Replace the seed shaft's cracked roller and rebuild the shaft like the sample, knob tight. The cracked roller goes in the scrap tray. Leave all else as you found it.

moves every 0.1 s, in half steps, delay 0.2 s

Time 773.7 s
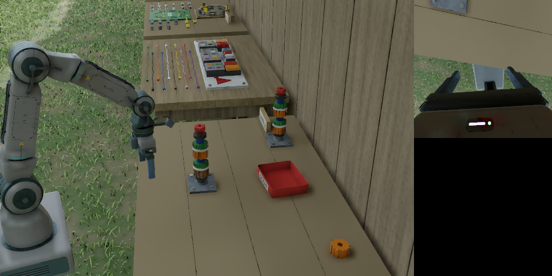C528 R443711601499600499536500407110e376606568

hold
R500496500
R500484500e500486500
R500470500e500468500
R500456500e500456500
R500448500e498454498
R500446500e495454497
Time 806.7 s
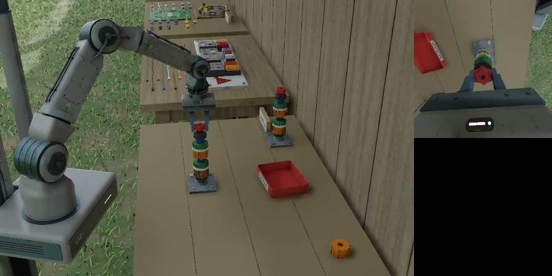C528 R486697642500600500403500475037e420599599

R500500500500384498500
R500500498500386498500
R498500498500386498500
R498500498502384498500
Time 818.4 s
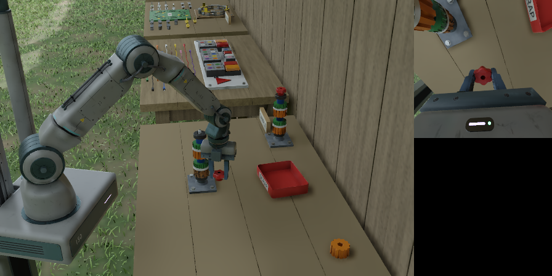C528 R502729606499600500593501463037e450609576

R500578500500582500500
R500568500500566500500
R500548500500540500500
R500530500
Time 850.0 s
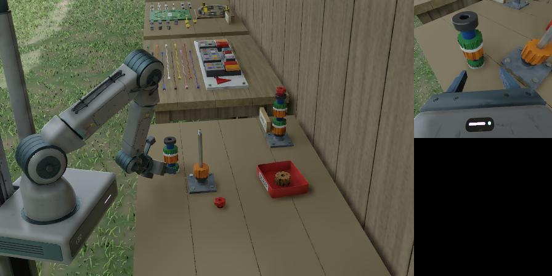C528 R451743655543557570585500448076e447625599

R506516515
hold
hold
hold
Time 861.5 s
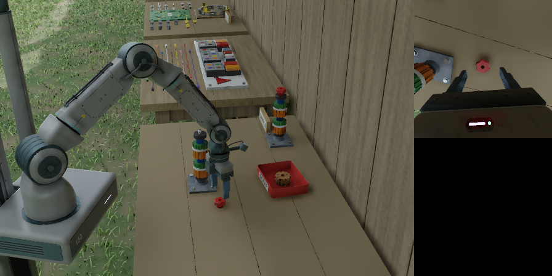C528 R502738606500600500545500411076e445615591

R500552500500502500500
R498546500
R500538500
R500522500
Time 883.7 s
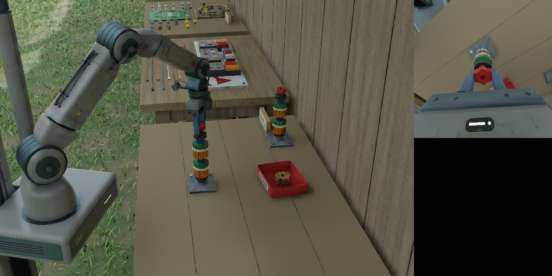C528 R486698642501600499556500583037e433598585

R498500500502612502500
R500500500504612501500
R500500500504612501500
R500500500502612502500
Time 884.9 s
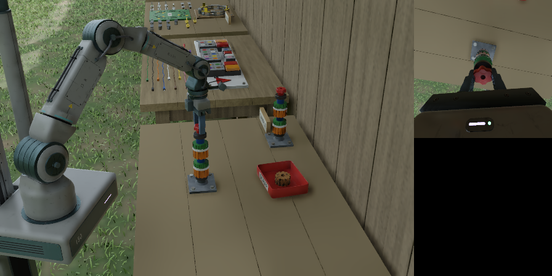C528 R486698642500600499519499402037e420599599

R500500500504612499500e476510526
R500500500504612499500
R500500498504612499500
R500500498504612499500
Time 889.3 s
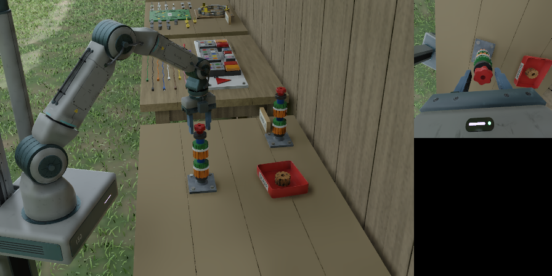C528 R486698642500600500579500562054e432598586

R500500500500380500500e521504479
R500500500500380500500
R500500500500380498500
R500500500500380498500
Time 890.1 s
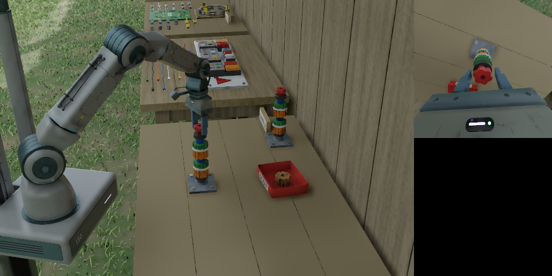C528 R486698642500600500440500580054e441600576

hold
hold
hold
R500500500500500500460
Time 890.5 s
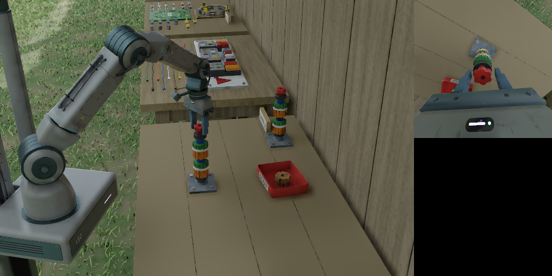C528 R486698642500600500438500578054e441601576

R500500500500500500460
R500500500500500500460
R500500500500500500490
R500500500500508500490
R500500500500544502490
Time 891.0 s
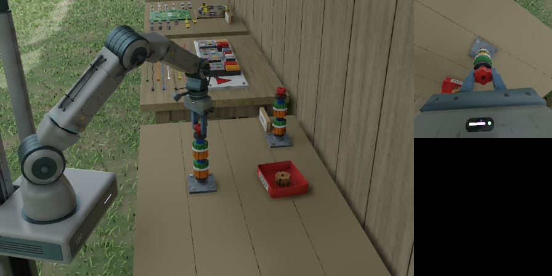C528 R486698642500600500438500578037e441601576

R500500500500586502500
R500500500500610502500e474492526
R500500500500614502500
R500500500500614502500
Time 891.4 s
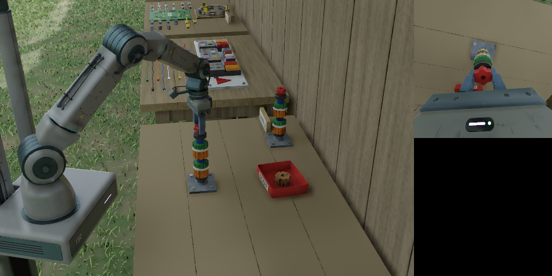C528 R486698642500600500482500598037e438599580

R500500500502614502500
R500500500502616502500
R500500500502616502500
R500500500502614502500
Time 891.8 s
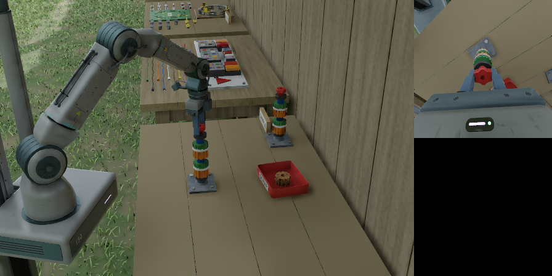C528 R486698642501600499558500582037e433598584

R500500500502614502500e475496524
R500500500502614502500
R500500500502614502500
R500500498502614502500
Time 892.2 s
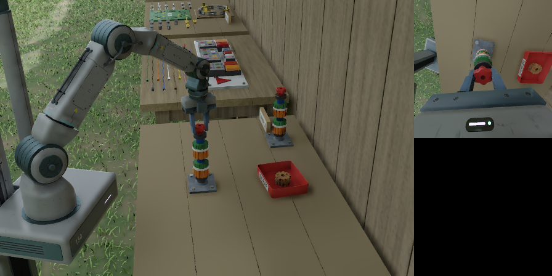C528 R486698642500600499599500515037e429598590

R500500498502616500500
R498500498502616500500
R498500498502614500500
R498500498502614500500e476504526
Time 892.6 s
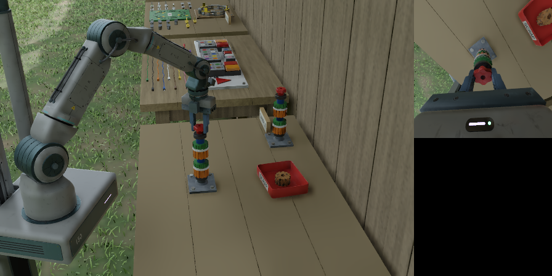C528 R486698642500600499580499440037e425598594

R498500498502614500500
R498500498502614500500
R498500498502614500500
R498502498502616500500
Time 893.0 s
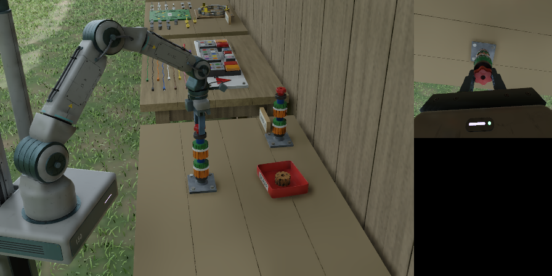C528 R486698642500600499513499401037e420600599

R498502498502616500500e476510526
R498502498502614500500
R498502500502614500500
R498502500504614499500
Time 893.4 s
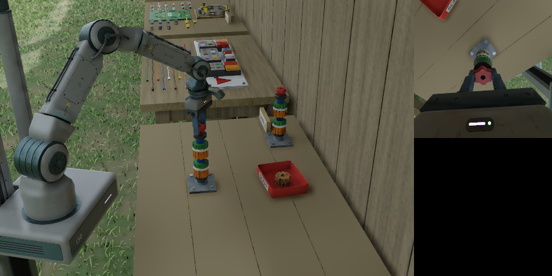C528 R486698642500600499437499422037e416602604

R500502500502614500500
R500502500502614500500e476516528
R500502498502616500500
R500502498502616500500
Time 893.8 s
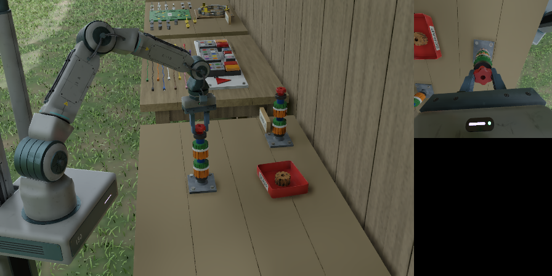C528 R486698642499600499400499490037e412605610

R500502498502610500500
R500502500502590500500
R500502500500570500500
R500502500500552500500e486514516
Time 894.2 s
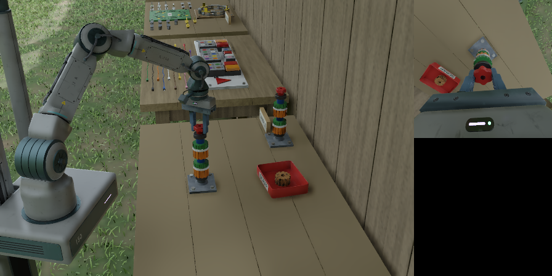C528 R486698642500600500420500560037e409608614

R500502498500540498500
R500502498500532500500
R500502498500528500500
R500502498500520500500
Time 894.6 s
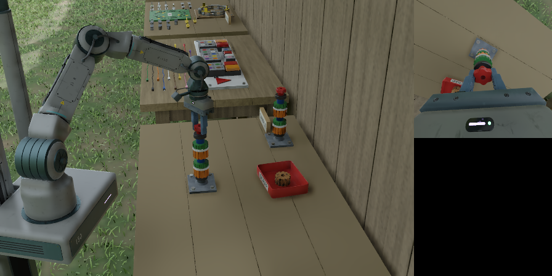C528 R486698642500600500440500580037e407610617

hold
hold
R500502498500508500540
R500502498500508500540
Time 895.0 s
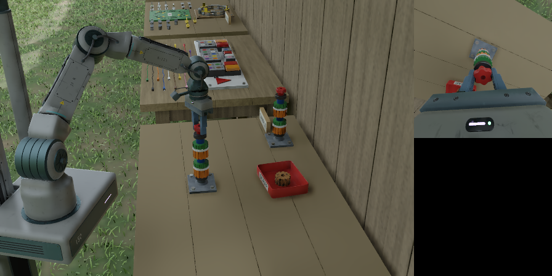C528 R486698642500600500445500584038e407611617

R500500500500504500522
hold
R500496500
R500482500
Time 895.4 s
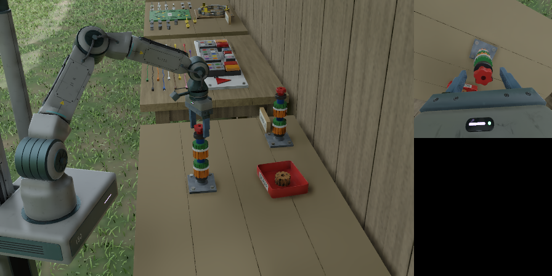C528 R486698642500600500447500585080e407611617

R498462498
R491438491500496500500
R481422483500488500500
R464424465500478500500
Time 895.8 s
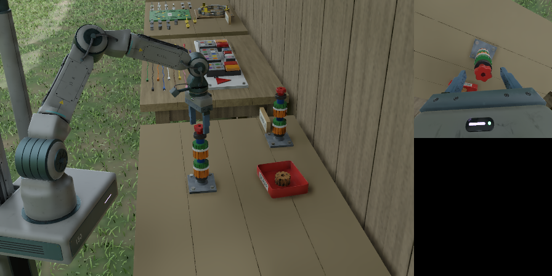C528 R485692641500600500447500585080e405608615

R448440451500470500500
R439452445500466500500
R443456446500466500500
R455466456500472500500e460456450
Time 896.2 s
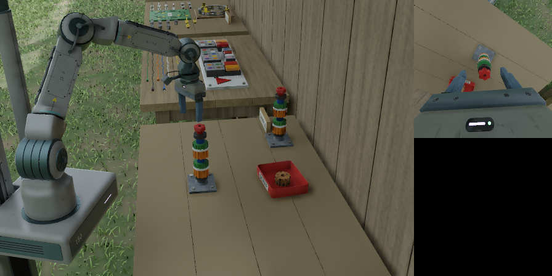C528 R476679633500600500432500573080e396595605

R469476468498480500500
R483490484498490500500
R493496495
hold
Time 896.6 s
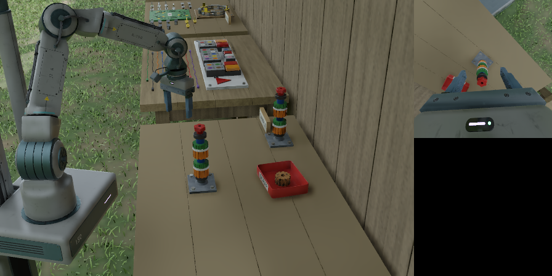C528 R469673626500600500422500562080e390588597

hold
hold
hold
hold
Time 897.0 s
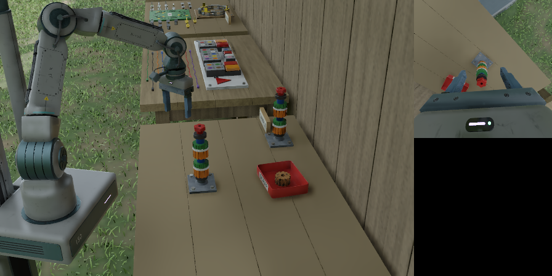C528 R469673626500600500422500562080e390588597

hold
hold
hold
hold
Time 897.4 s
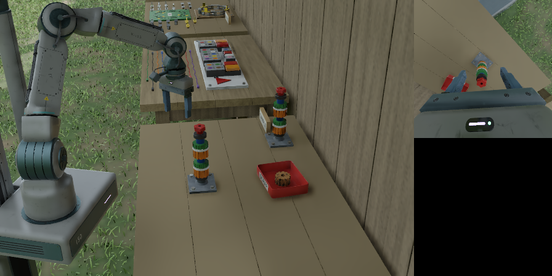C528 R469673626500600500422500562080e390588597

done
